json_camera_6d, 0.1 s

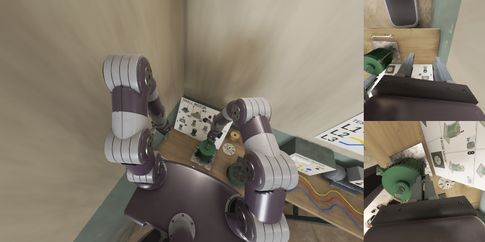R 204 122 832, 0 56 83, 62 -65 44, 9. L -113 82 731, 0 57 82, -78 -51 35, 50. Base. Camera 948, 0 -56 -83
{"right": {"position": [0.204, 0.122, 0.832], "rotation": [-0.784, -0.513, 0.350, 0.621, -0.650, 0.438], "gripper": 0.009}, "left": {"position": [-0.113, 0.082, 0.731], "rotation": [-0.621, 0.645, -0.446, -0.784, -0.513, 0.351], "gripper": 0.050}, "base": [0.000, 0.000, 0.000]}

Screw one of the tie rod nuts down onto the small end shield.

{"right": {"position": [0.204, 0.122, 0.834], "rotation": [-0.723, -0.572, 0.387, 0.691, -0.600, 0.404], "gripper": 0.024}, "left": {"position": [-0.113, 0.081, 0.732], "rotation": [-0.622, 0.644, -0.446, -0.783, -0.513, 0.351], "gripper": 0.050}, "base": [0.000, 0.000, 0.000]}
